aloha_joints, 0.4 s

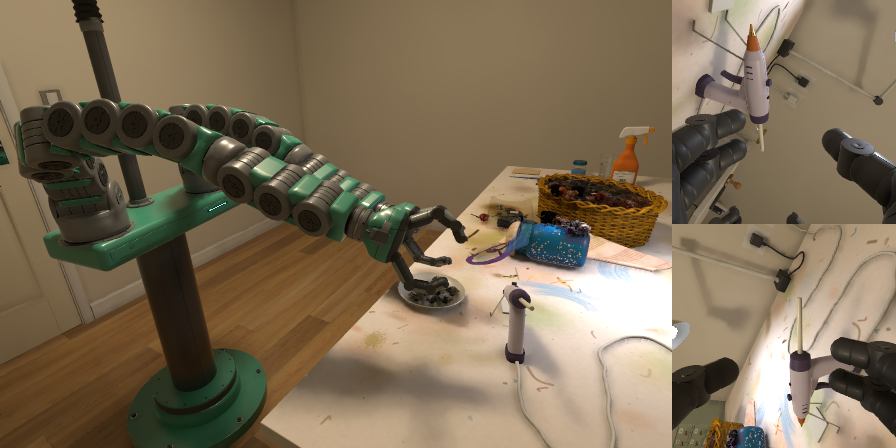R joints 49 21 -34 10 40 -2 142, 999 -228 941, 95 5 -30, -25 -44 -86, 59, tips 0 -39 137, 12 38 138, -12 38 138. L joints -60 24 32 11 140 8 48, 969 -70 896, 94 -28 -17, 28 42 86, 53, tips 0 36 145, 12 -34 146, -12 -34 146. Camera 1076 -789 1236, -42 83 -38, 90 43 -6
[-1.048, 0.427, 0.556, 0.184, 2.442, 0.145, 0.830, 0.42, 0.000, 0.036, 0.145, 0.012, -0.034, 0.146, -0.012, -0.034, 0.146, 0.847, 0.369, -0.590, 0.166, 0.700, -0.042, 2.482, 0.47, 0.000, -0.039, 0.137, 0.012, 0.038, 0.138, -0.012, 0.038, 0.138]

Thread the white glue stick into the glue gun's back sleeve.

[-1.059, 0.422, 0.566, 0.185, 2.434, 0.144, 0.815, 0.42, 0.000, 0.036, 0.145, 0.012, -0.034, 0.146, -0.012, -0.034, 0.146, 0.871, 0.366, -0.603, 0.162, 0.718, -0.038, 2.476, 0.47, 0.000, -0.038, 0.137, 0.012, 0.038, 0.138, -0.012, 0.038, 0.137]
